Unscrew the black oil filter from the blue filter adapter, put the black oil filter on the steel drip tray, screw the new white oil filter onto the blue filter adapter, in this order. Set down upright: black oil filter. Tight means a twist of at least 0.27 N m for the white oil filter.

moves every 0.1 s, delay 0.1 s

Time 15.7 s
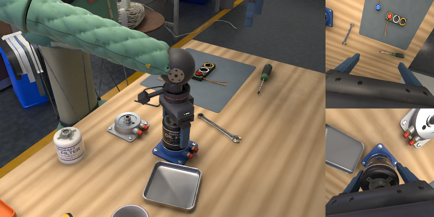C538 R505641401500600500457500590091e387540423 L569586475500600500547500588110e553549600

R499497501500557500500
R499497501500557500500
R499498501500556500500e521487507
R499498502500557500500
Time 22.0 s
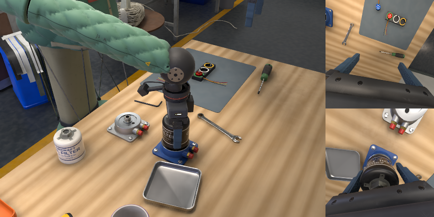C538 R505641402500600500494500600091e388536425 L569586475500600500547500588110e553549600

R499498501500556500500e522487507
R499497501500556500500
R500497502500558500500
R499498502500557500500
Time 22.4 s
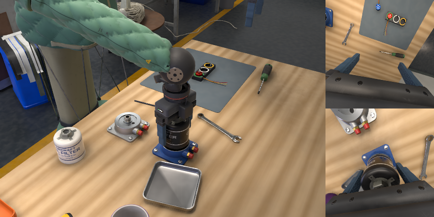C538 R505641401500600500579500562091e393528429 L569586475500600500547500588110e553549600

R499498501500559501500
R499498501500559500500e528486512
R500498501500559500500
R500497502500560500500
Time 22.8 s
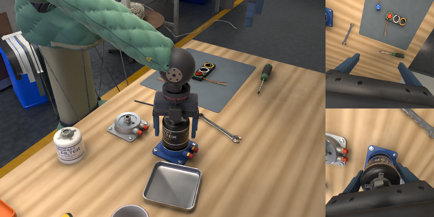C538 R505641401500600500598500479091e399519434 L569586475500600500547500588110e553549600

R500497501500560500500e532486516
R499498502499559500500
R499498501499556500460
R500497501500534500460
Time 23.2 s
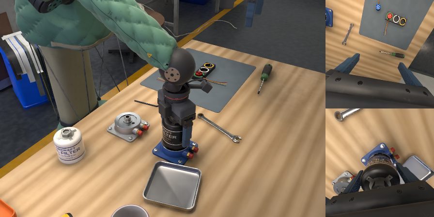C538 R505641402500600500545500411091e409509442 L569586475500600500547500588110e553549600

R499497501500513500460
R498498501500502500460
R498498501500499500490
R498498502500499500490
R499498502500499500490
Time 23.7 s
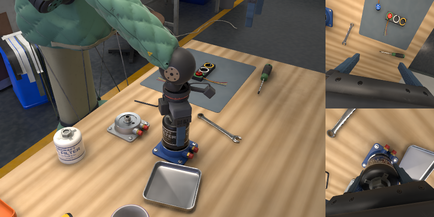C538 R505641401500600500525500403075e412507445 L569586475500600500547500588110e553549600

hold
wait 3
R498498502500475500500
R498498502500450500500e488527478
R498498501500440500500
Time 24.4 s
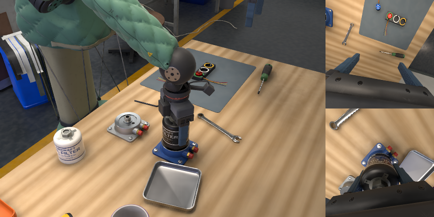C538 R505641401500600500549500413075e410508443 L569586475500600500547500588110e553549600

R499498502500440500500
R499498502500439500500e488533478
R499498502501441500500
R499498502501440500500
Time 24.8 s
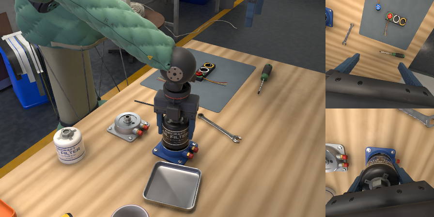C538 R505641401500600499598500482075e401517435 L569586475500600500547500588110e553549600

R498498502501439500500e494530484
R498498502501441500500
R498498502501441500500
R498498502500443501500
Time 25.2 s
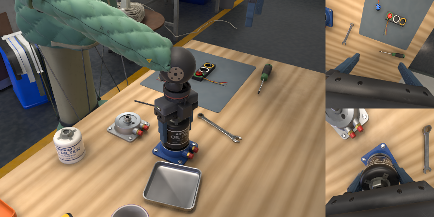C538 R505641401500600499575500566075e394526429 L569586475500600500547500588110e553549601

R498498502500444501500
R498498502500442501500
R498498502500442501500
R498498502500442500500
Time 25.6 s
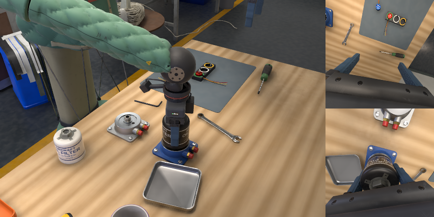C538 R505640401500600500500500600075e389534425 L569586475500600500547500588110e553549601

R498498502500443500500
R498498501500442500500
R498498501500442500500
R498498501500443500500
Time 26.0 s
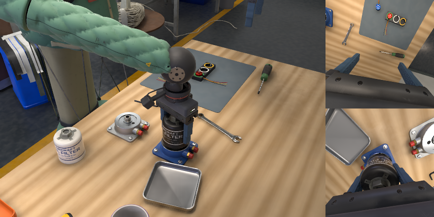C538 R505640401500600500433500574075e387540423 L569586475500600500547500588110e553549601

R498498501500444500500
R498498501500445500500
R498498501500445500500
R498499501500452500516
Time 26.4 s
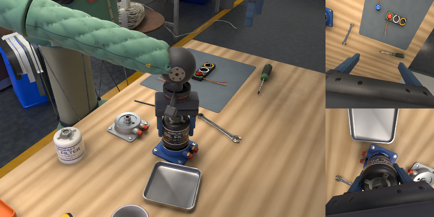C538 R505640401500600500401500490075e385544422 L569586475500600500547500588110e553549601

R498499501500470500500
R499498501500489500500
hold
R500498502499505500500
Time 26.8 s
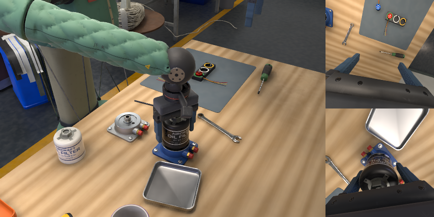C538 R504641401500600500411500454091e384546421 L569586475500600500547500588110e553549600

R499498502499525500500
R499497501500544500500
R499498501500553500500e516490504
R500498501500557500500
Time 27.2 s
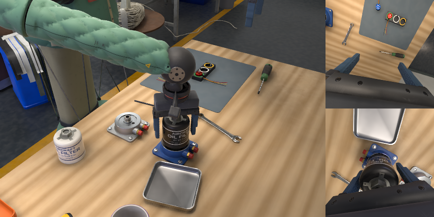C538 R504641401500600500400500497091e385544422 L569586475500600500547500588110e553549600

R500497501500557500500
R499498501500557500500
R499498501500557500500
R499498502500557500500
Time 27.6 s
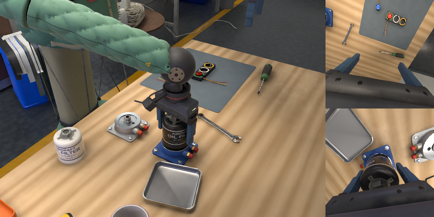C538 R505641401500600500433500574091e387538424 L569586475500600500547500588110e553549600

R499497502500556500500
R499497501500558500500
R500498501500556500500
R500498501500557501500
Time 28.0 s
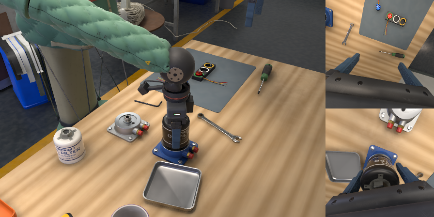C538 R505641401500600500500500600091e390532426 L569586475500600500547500588110e553549600

R499498501500556501500
R499497502499556500500e523486510
R499497502499557500500
R500497502500557500500
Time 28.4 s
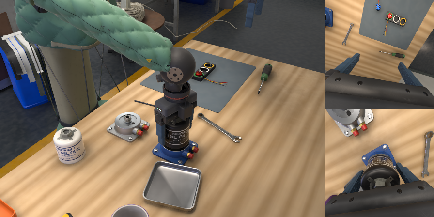C538 R505641401500600500576500565091e395524430 L569586475500600500547500588110e553549600

R500497501500559500500e527487512
R499498501500559500500
R499498501500559500500e531485515
R499498501500560500500
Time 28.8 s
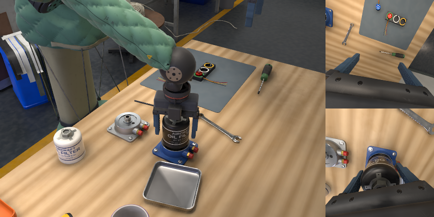C538 R505640401500600500599500483091e402515437 L569586475500600500547500588110e553549600

R500497502499558500500
R499498502499557500500e535490518
R499498501500550500460e528496513
R500497501500529500460
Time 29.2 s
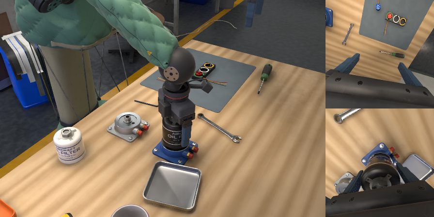C538 R505641402500600500540500409091e413506446 L569586475500600500547500588110e553549600

R499498500500509500460
R499498502500501500460
R499498502500499500490
R499498502500499500490
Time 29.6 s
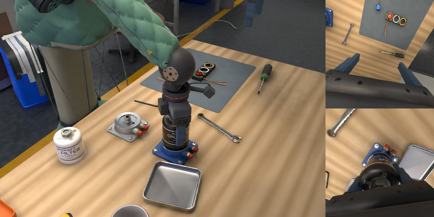C538 R505640401500600500525500403075e416504448 L569586475500600500547500588110e553549600

R499498502500499500490
hold
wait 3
R500498502500475500500
R500498502500450500500
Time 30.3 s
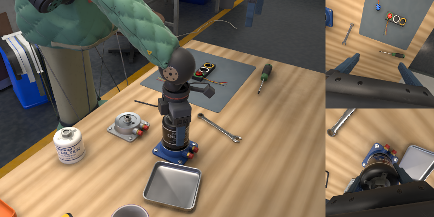C538 R505640401500600500530500405075e416504448 L569586475500600500547500588110e553549600

R499498502500441500500e482531473
R499498502500441500500
R499498503500439500500
R499498503501439500500e487533479
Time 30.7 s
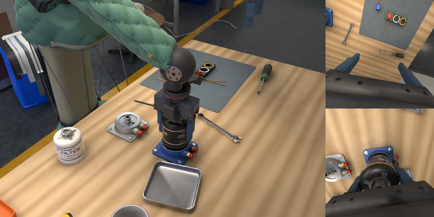C538 R505640401500600499592500461075e405512439 L569586475500600500547500588110e553549601

R499498503501439500500
R499498503501439500500
R498498503501441500500
R498498503500443500500e498526487
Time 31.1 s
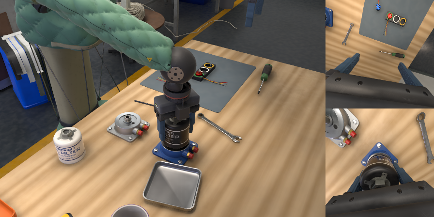C538 R505640401500600499588500548075e396523432 L569586475500600500547500588110e553549601

R498498503500442500500
R498498503500442500500
R497498503500443501500 L499498502
R497498502500442501500
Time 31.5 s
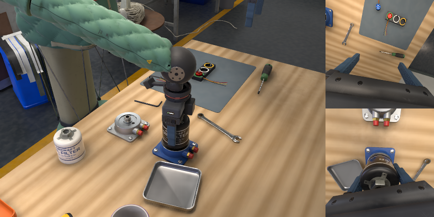C538 R505640401500600500522500598075e391531427 L569586475500600500547500588110e553549601

R497498502500442500500
R497498502500443500500
R497498501500442500500
R497498501500443500500
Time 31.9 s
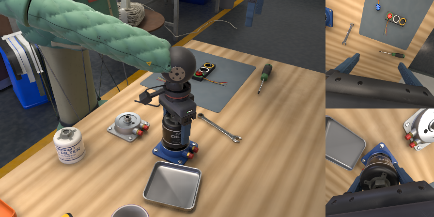C538 R505640402500600500441500580075e388537424 L569586475500600500547500588110e553549601

R497498501500443500500
R498498501500444500500
R498498501500445500500
R498498500500445500500
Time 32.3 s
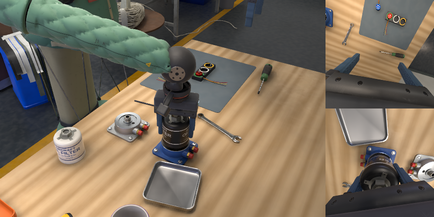C538 R505640402500600500400500510075e386542422 L569586475500600500547500588110e553549601

R498497500500446500500
R498497500500445500500
R499495500500446500500
R499493501500456500500e510499501
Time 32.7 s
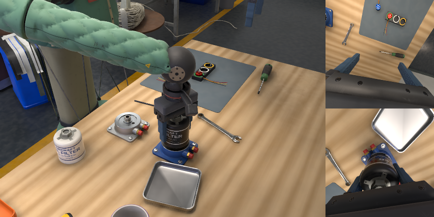C538 R505640402500600500418500442075e384546421 L569586475500600500547500588110e553549600

R499490501500467500500e512493503
R500490501499482500500
R499494501499494500500
R499495501
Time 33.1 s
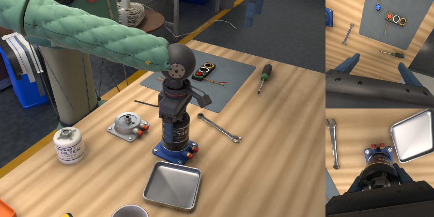C538 R505638401500600500456500410075e384544422 L569586475500600500547500588110e553549601

R499496501 L499499501
hold
hold
R499491501
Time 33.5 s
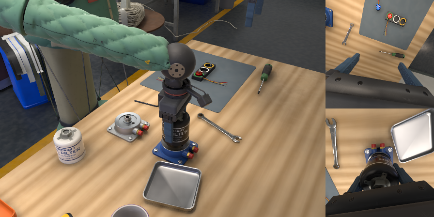C538 R505638401500600500457500410075e384544422 L569586475500600500547500588110e553549600

R499485501
R499481496500501500500
R499482488500503500500
R498488473500505500500
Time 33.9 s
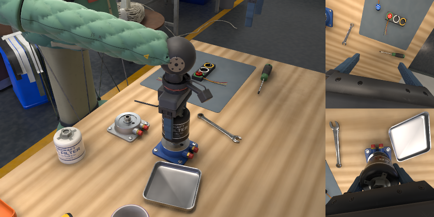C538 R504633400500600500455500410075e383543422 L569586475500600500547500588110e553549601

R496494458500507500500
R495498451500507500500
R495500452499507500500
R496503457499506500500
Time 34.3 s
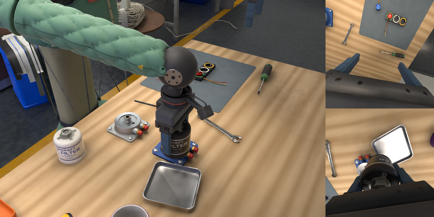C538 R503632381500600501447501415075e385544422 L569586475500600500547500588110e553549600

R497507465499505500500
R498511480499504500500 L500498503
R499514494499504500500
R499508500
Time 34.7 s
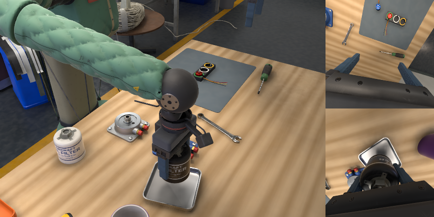C538 R502637368500600500441500419075e390547421 L569586475500600500547500588110e553549601

hold
R499497502
hold
hold
hold
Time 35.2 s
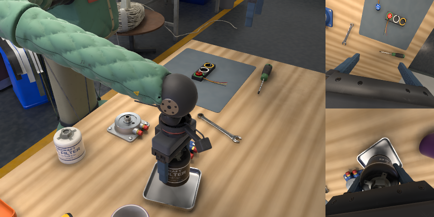C538 R502639368500600500440500420075e390548421 L569586475500600500547500588110e553549601

hold
R500496501
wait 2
R499497502
hold
R499500502
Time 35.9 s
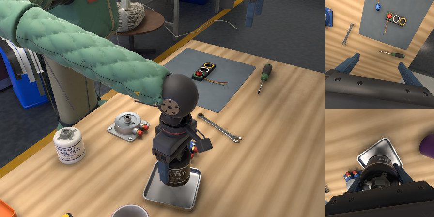C538 R503639368500600500440500420075e391548421 L569586475500600500547500588110e553549601

R499506501
R499512501
R500514501e520504501
R499513502e521501502
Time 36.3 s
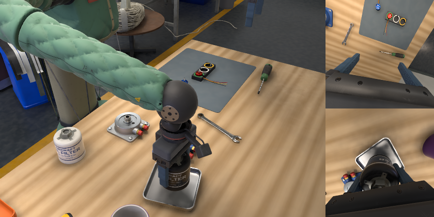C538 R502643368500600500440500420075e391550421 L569586475500600500547500588110e553549601

R500508502e518505501
R499505502e516508500
R499502501
R499501502
